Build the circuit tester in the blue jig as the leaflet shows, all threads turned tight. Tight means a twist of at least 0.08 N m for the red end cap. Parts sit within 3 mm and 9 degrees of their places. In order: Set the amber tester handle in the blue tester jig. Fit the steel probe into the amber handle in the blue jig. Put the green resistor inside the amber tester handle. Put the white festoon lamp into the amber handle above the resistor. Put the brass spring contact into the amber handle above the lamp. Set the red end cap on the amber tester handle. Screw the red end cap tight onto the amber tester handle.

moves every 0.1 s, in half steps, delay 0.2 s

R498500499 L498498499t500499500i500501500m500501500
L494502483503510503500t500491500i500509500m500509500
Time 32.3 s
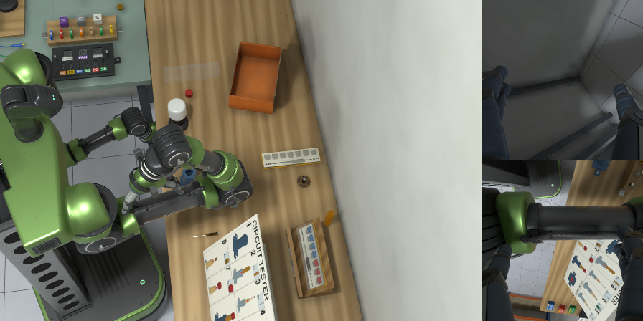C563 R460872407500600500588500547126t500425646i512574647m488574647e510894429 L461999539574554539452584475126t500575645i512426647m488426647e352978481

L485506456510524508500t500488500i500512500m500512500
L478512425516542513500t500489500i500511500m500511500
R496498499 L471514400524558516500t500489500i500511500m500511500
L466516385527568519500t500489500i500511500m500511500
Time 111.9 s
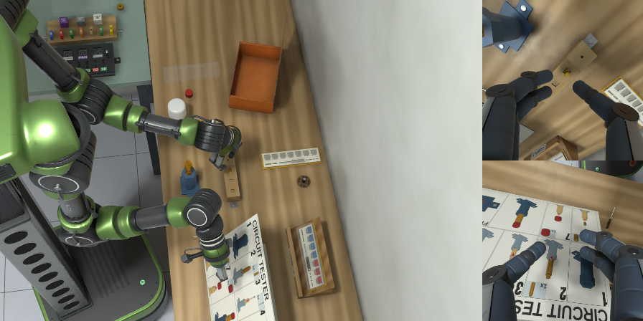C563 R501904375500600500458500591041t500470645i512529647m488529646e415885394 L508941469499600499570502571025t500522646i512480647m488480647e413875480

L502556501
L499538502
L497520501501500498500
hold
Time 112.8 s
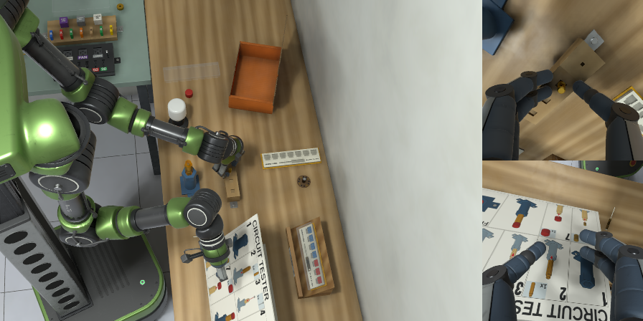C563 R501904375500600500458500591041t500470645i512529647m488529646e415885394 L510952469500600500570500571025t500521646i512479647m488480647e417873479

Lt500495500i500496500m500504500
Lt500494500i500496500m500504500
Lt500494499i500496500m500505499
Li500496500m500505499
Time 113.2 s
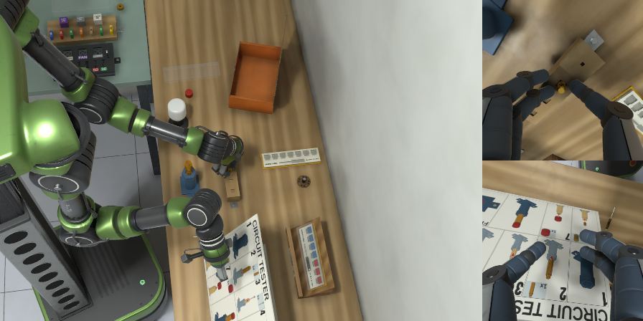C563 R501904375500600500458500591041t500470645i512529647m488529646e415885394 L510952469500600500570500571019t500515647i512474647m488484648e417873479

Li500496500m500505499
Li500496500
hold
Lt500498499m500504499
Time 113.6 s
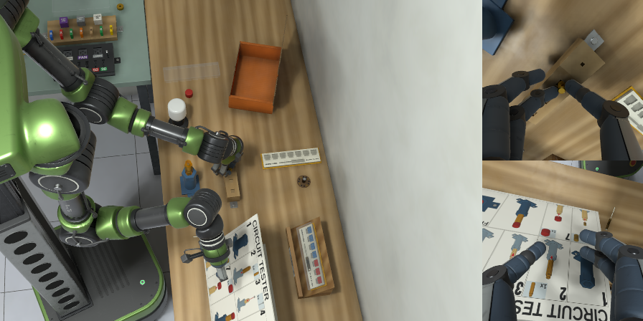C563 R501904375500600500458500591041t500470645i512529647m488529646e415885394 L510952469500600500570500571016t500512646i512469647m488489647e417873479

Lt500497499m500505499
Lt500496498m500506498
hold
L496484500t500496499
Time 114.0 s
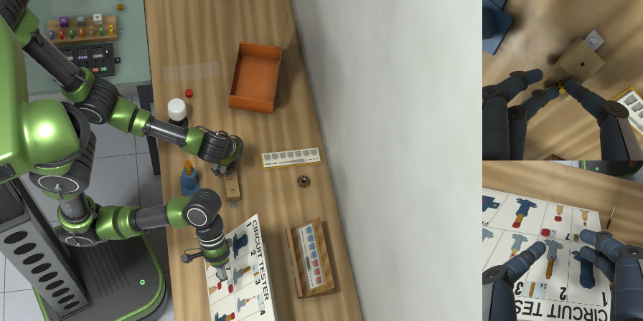C563 R501904375500600500458500591041t500470645i512529647m488529646e415885394 L510952469500600500570500571015t500511646i512468647m488490647e417873479

L492458499t500496499m500505498
L476430495
L454408491
L435398485500502500500
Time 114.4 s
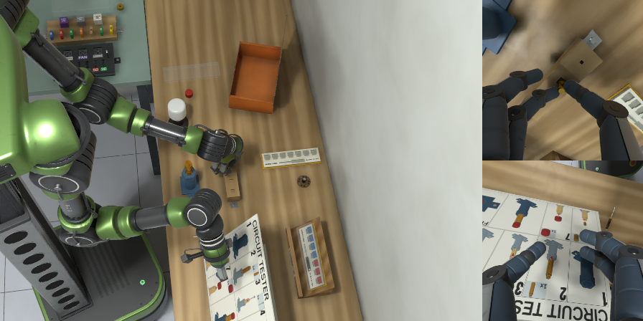C563 R501904375500600500458500591041t500470645i512529647m488529646e415885394 L509947469500600500570500571015t500510645i512468647m488490647e414874479

L421396482
L414400479
L408404477500502500500
L408414477
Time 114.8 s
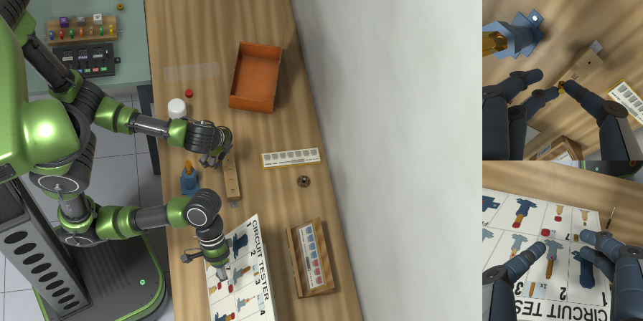C563 R500904375500600500458500591041t500470645i512529647m488529646e415885394 L498930466501600500571499570015t500510645i512468647m488490647e403880481

L410426477499502502500
L420450479499502502500
L433482484
L451502489
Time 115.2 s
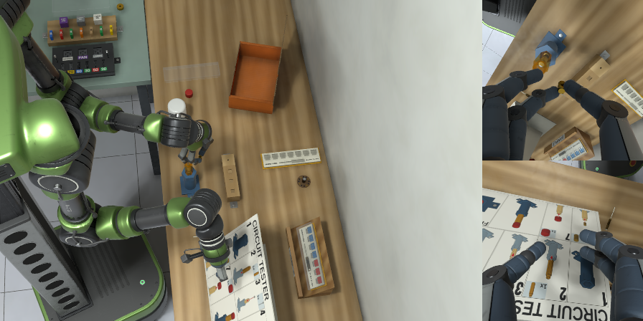C563 R501904375500600500458500591041t500470645i512529647m488529646e415885394 L484918462501600500572499570015t500510645i512468647m488490647e393883482

hold
hold
hold
hold
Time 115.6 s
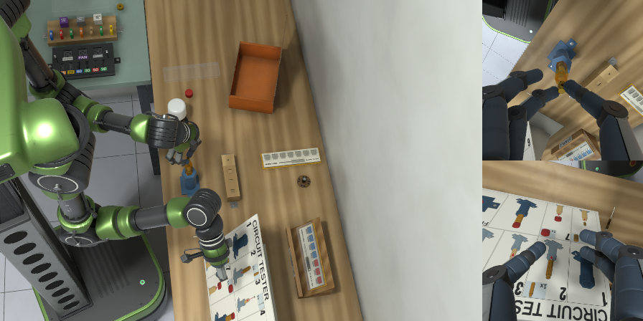C563 R500904375500600500458500591041t500470645i512529647m488529646e415885394 L478918461500600500572500569015t500510645i512468647m488490647e389884483

hold
L497506501493500495500
L497512501486500492500
L497516503486500492500
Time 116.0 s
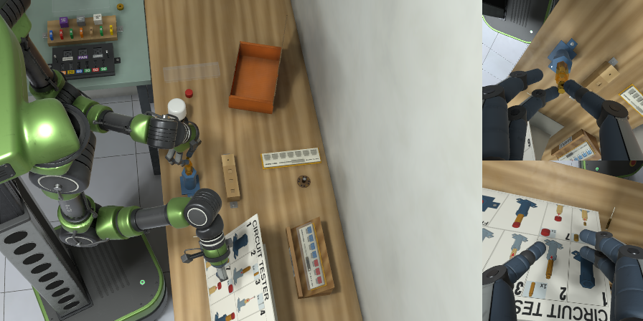C563 R501904375500600500458500591041t500470645i512529647m488529646e415885394 L478918461501600499572500569015t500510645i512468647m488490647e388884484

L497514501
L497514501
L497514501
hold
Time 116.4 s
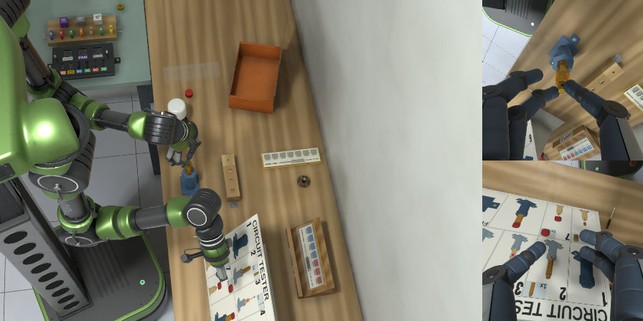C563 R500904375500600500458500591041t500470645i512529647m488529646e415885394 L478921461504600493572502569015t500510645i512468647m488490647e385884485

hold
hold
L496500500
hold
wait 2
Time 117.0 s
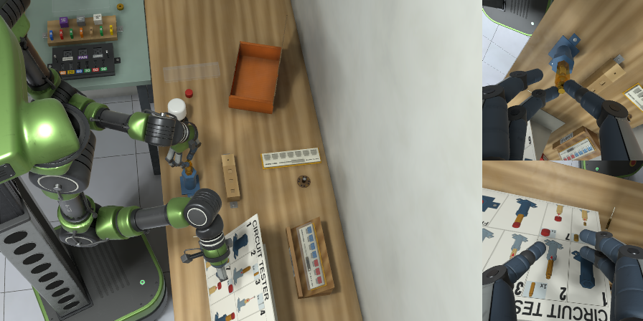C563 R501904375500600500458500591041t500470645i512529647m488529646e415885394 L478922461504600493572502569015t500510645i512468647m488490647e385884486

Lt500501500m500501500
Lt500501500
Li500499500m500499500
Lt500501500i500497500m500498500
Lt500503500i500496500m500497500
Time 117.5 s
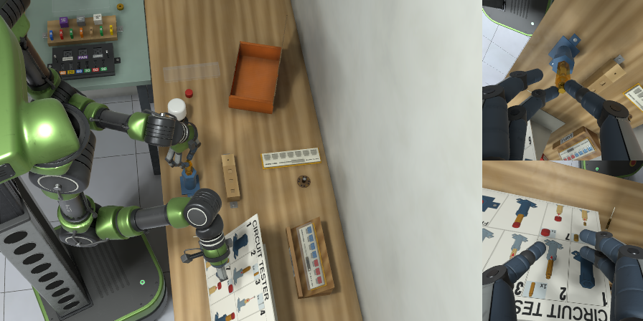C563 R501904375500600500458500591041t500470645i512529647m488529646e415885394 L478922461504600493572502569017t500512646i512468647m488489648e385884486

Lt500504500i500495500m500496500
L498498499t500517500i500489500m500484499
Lt500521500i500485500m500480499
Li500490500
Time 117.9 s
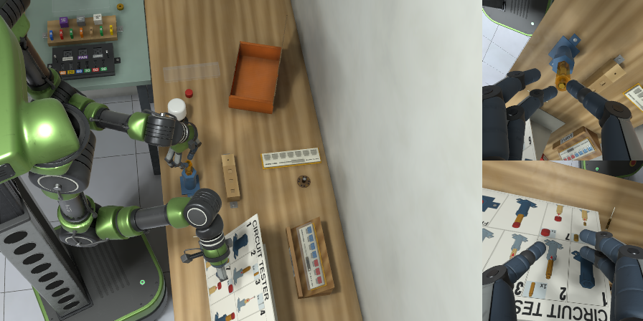C563 R501904375500600500458500591041t500470645i512529647m488529646e415885394 L478922461504600493572502569024t500515646i512463647m488485648e385884486

Li500498500
Li500504500
L497498501i500506500
L498496506i500507500
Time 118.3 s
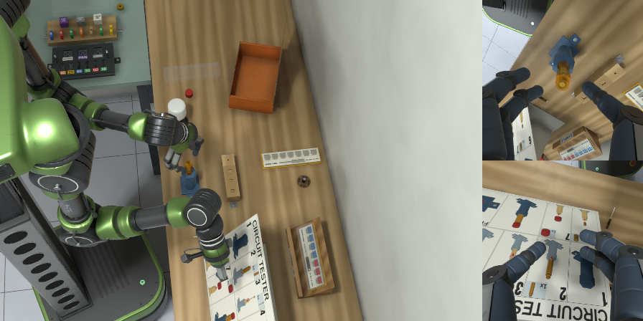C563 R501904375500600500458500591041t500470645i512529647m488529646e415885394 L478922461504600493572502569058t500535646i512453647m488467647e385884485

L496486526i500507500
L496476554502498501500i500507500
L494472590502494501500i500506500
L495474616502492501500
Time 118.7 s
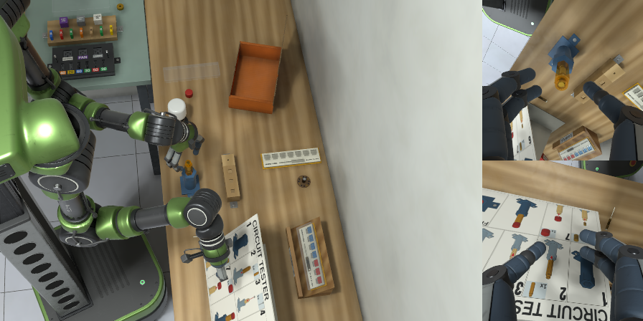C563 R501904375500600500458500591041t500470645i512529647m488529646e415885394 L478921463504600493572502569055t500535646i512461647m488466647e384885486

L492480634504490501500
L492488641504490501500
L492494645504490501500
L493500643504492501500
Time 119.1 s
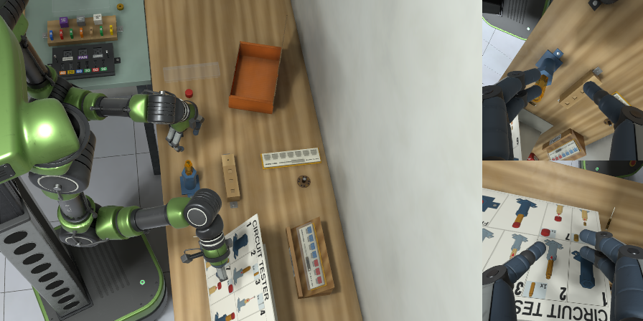C563 R501904375500600500458500591041t500470645i512529647m488529646e415885394 L477917482503600494569502572053t500535646i512465647m488466647e382885489

L493510643504492501500
L494518642504490501500
L492530641504490501500
L493540637504490501500
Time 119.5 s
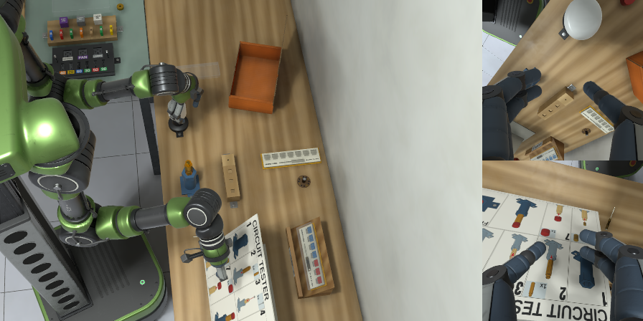C563 R500904375500600500458500591041t500470645i512529647m488529646e415885394 L477918505502600496565502576052t500535646i512465647m488466647e381885492

L494556631504490501500
L495572623504490500500
L495588606504490500500
L494602590506492500500
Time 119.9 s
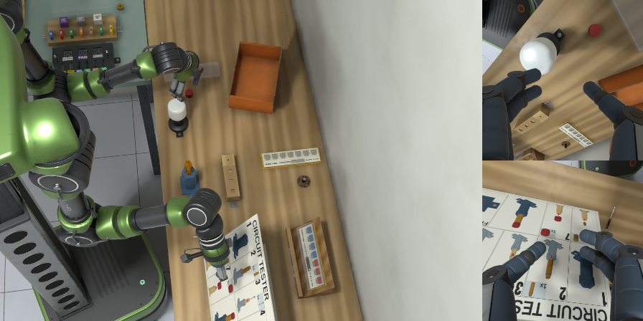C563 R500904375500600500458500591041t500470645i512529647m488529646e415885394 L476925528501600497561502579052t500535646i512465647m488466647e382885495

L496608565504492501500
L497608546504492501500
L498596527
L498578516503494499500
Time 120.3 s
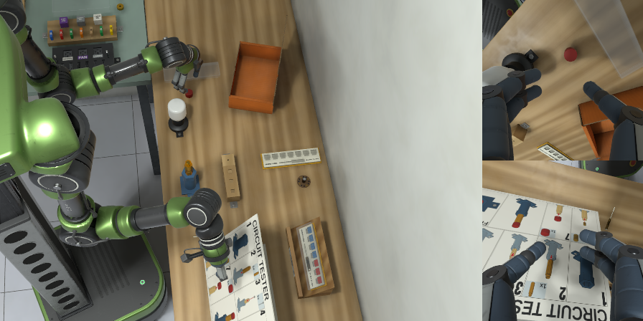C563 R500904375500600500458500591041t500470645i512529647m488529646e415885394 L475942542500600499557501582052t500535646i512465647m488466647e385884497

L497550507
hold
L498508499
L498502499
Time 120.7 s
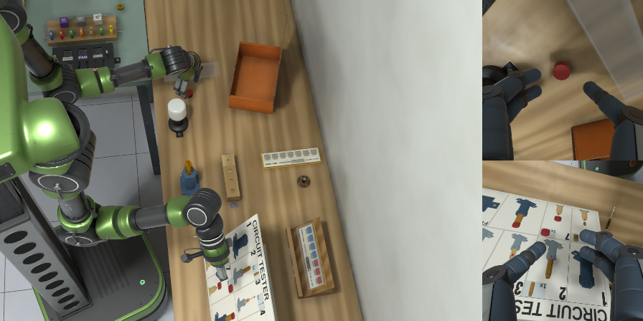C563 R500904375500600500458500591041t500470645i512529647m488529646e415885394 L475954545500600500554500584052t500535646i512465647m488466647e387884498

hold
hold
L495514502t500495500i500506500m500505500
L492528503
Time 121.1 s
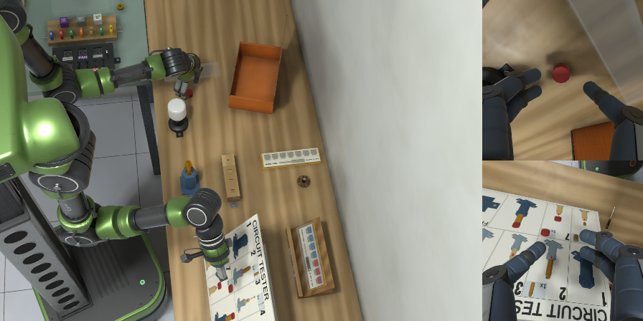C563 R500904375500600500458500591041t500470645i512529647m488529646e415885394 L475955545501600500554500584052t500535646i512465647m488466647e387884498

L492538503t500495500i500506500m500505500
L495536502t500495500i500506500m500505500
L497526501t500494500i500506500m500505500
Lt500494500i500506500m500505500
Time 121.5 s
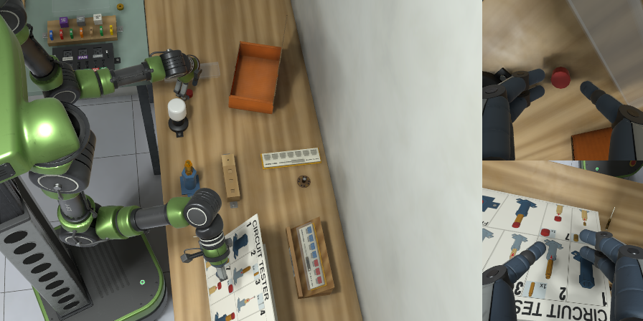C563 R500904375500600500458500591041t500470645i512529647m488529646e415885394 L474959546501600500554500584042t500530646i512471647m488471647e387884498

Lt500494500i500506500m500505500
Lt500494500i500506500m500505500
Lt500494500i500506500m500505500
Lt500494500i500506500m500505500
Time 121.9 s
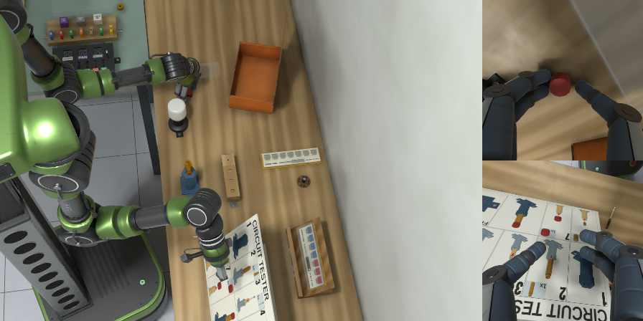C563 R500904375500600500458500591041t500470645i512529647m488529646e415885394 L475962546501600500554500584028t500523646i512479647m488477647e388884498

Lt500494500i500506500m500505500
Lt500500499i500501499m500502500
Lt500496498i500505498m500503499
Lt500492497i500507497m500505498
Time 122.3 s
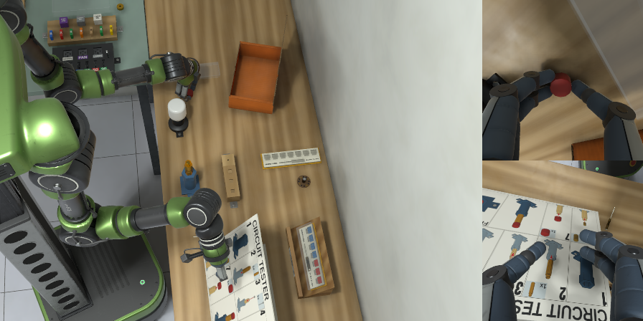C563 R500904375500600500458500591041t500470645i512529647m488529646e415885394 L475962546501600500554500584020t500518647i512482648m488481647e388884498

Lt500489496i500508497m500507497
L498494499i500508497
L497470497m500506498
L498438495500496500500t500491497
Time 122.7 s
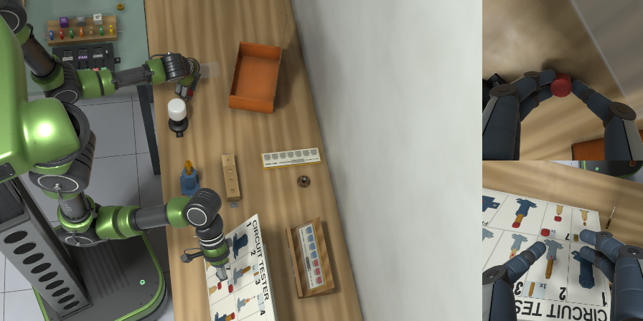C563 R500904375500600500458500591041t500470645i512529647m488529646e415885394 L474962546501600500554500584019t500518645i512483647m488482646e388884498

L499406487502494501500
L501384477500490500500
L500378457500488500500
L502378441499486502500
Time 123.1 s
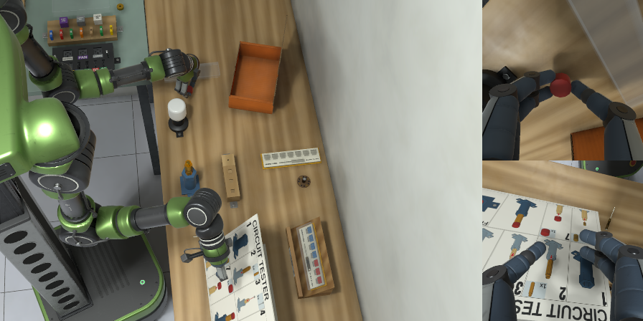C563 R500904375500600500458500591041t500470645i512529647m488529646e415885394 L475951545501600500552499585018t500518645i512483647m488482646e385884497

L503388422499486502500
L504398409499486502500
L503414394500486500500
L502426385500486500500
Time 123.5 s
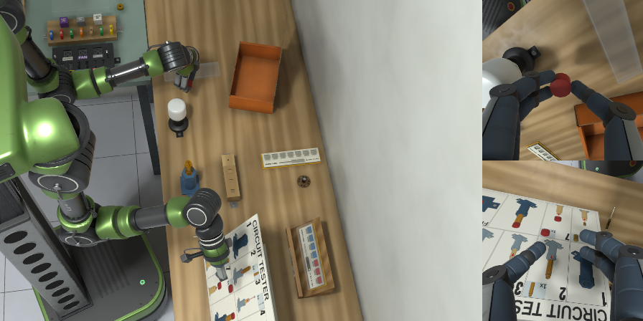C563 R500904375500600500458500591041t500470645i512529647m488529646e415885394 L475932535500600501546499589018t500518645i512483647m488482646e384885495

L504438377500486500500
L506448371497488501500
L505458367497488501500
L506468365497486501500
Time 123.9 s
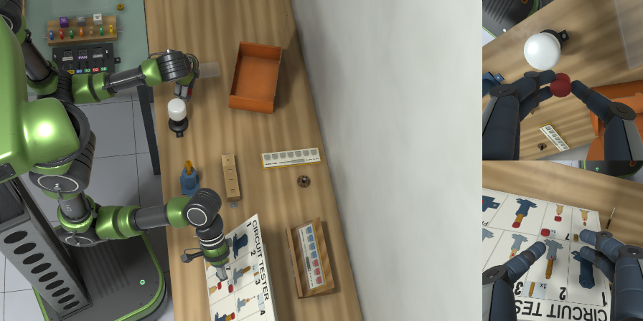C563 R500904375500600500458500591041t500470645i512529647m488529646e415885394 L476920516501600501538499592018t500518645i512483647m488482646e386884492

L504476364500486500500
L505484362500486500500
L505492362500488500500
L504500364497488501500
